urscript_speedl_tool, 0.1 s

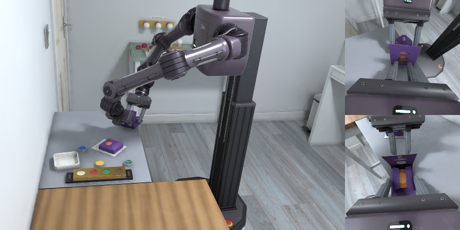R -128 754 1477, -23 70 -67, -95 0 32, 60. L -151 744 1414, 24 71 66, 94 0 -34, 24. Base. Camera 778, 4 44 90, 100 -8 0

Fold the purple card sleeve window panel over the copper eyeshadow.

speedl(in_tool([0.000, 0.000, 0.000, 0.00, 0.00, 0.00]), a=5) # right
rq_move(121) # right
speedl(in_tool([0.047, 0.003, -0.006, 0.00, 0.00, 0.00]), a=5) # left
rq_move(199) # left
set_base([0.000, 0.000, 0.00])
